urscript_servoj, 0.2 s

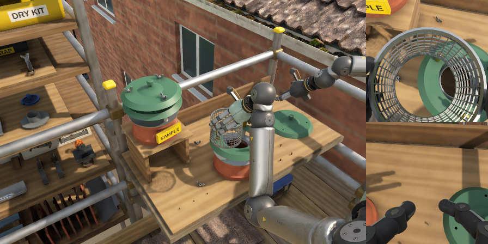R joints 122 73 -124 113 -47 -20 -147, 641 -401 273, 71 0 -70, 0 -100 0, 27, tips 0 -23 145, 23 103 129, 0 22 147, -23 102 129. L joints 48 -8 -31 102 4 -116 114, 636 -12 350, 58 -5 -82, -8 -100 0, 120, tips 0 71 145, 23 -67 147, 0 -67 146, -23 -64 147. Torso joints 739. Base. Camera 105 677 1052, 59 -51 -63, -68 -74 -4
servoj([2.1317, 1.2788, -2.1599, 1.9651, -0.8196, -0.3478, -2.5688]) # right
rq_move(201) # right
set_thumb([0.000, -0.023, 0.145]) # right
set_index([0.023, 0.103, 0.129]) # right
set_middle([0.000, 0.022, 0.147]) # right
set_ring([-0.023, 0.102, 0.129]) # right
servoj([0.8342, -0.1429, -0.5360, 1.7860, 0.0741, -2.0194, 1.9938]) # left
rq_move(12) # left
set_thumb([0.000, 0.071, 0.145]) # left
set_index([0.023, -0.067, 0.147]) # left
set_middle([0.000, -0.067, 0.146]) # left
set_ring([-0.023, -0.064, 0.147]) # left
set_torso([0.739])
set_base([0.000, 0.000, 0.0000])

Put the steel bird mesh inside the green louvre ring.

servoj([2.1328, 1.2794, -2.1593, 1.9657, -0.8207, -0.3468, -2.5686]) # right
rq_move(199) # right
set_thumb([0.000, -0.024, 0.145]) # right
set_index([0.023, 0.104, 0.128]) # right
set_ring([-0.023, 0.103, 0.129]) # right
servoj([0.9178, -0.1926, -0.6415, 1.6517, 0.1258, -1.9823, 2.0886]) # left
rq_move(42) # left
set_thumb([0.000, 0.062, 0.147]) # left
set_index([0.023, -0.062, 0.149]) # left
set_middle([0.000, -0.061, 0.148]) # left
set_ring([-0.023, -0.059, 0.148]) # left
